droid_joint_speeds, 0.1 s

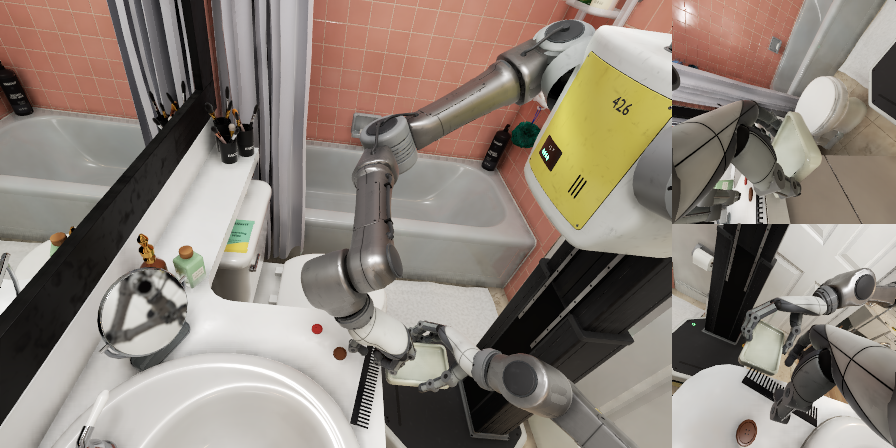R joints 64 -3 -72 75 96 -85 -82, 403 211 45, 0 0 -100, -97 23 0, 24, tips 15 23 122, 17 79 123, 7 47 80, -11 44 71. L joints -7 65 -67 132 -20 -26 1, 299 192 -8, 53 1 -85, -5 100 -3, 82, tips 11 -5 134, 25 -103 136, 7 -104 135, -11 -100 131. Torso joints 862. Camera 540 532 660, -5 -74 -67, -99 -4 11

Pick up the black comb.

[0.10, -0.04, -0.35, -0.22, 0.22, 0.32, -0.21, 0.77, 0.000, 0.000, 0.000, 0.000, 0.000, 0.000, 0.000, 0.000, 0.000, 0.000, 0.000, 0.000, 0.01, 0.02, -0.01, 0.03, 0.01, -0.02, 0.00, 0.35, 0.000, 0.020, 0.010, 0.000, 0.000, 0.000, 0.000, -0.010, 0.000, 0.000, 0.000, 0.000, -0.010]
